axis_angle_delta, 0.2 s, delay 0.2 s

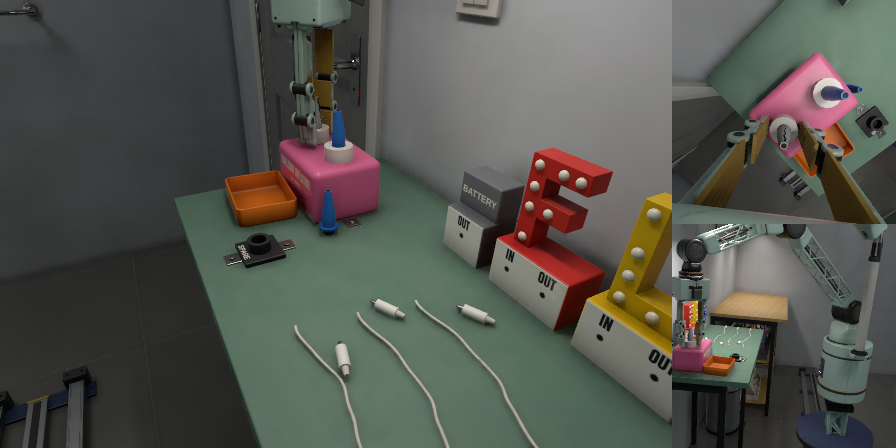R 754 618 125, 0 0 -100, -76 -65 0, 54. Camera 469 -69 369, 36 78 -51, 90 -43 -1

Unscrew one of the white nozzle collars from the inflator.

position: 0.0 0.0 -0.1; rotation: 0.00 0.00 -1.00 38.0
